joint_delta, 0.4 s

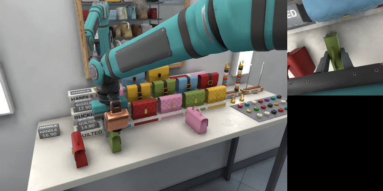R joints -21 5 108 0 67 -158, 642 217 54, 0 0 -100, -2 -100 0, 31. Base. Camera 77 345 436, 84 -37 -40, -41 -91 -1

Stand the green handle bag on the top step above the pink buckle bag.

R502492474505533552490 B500500500
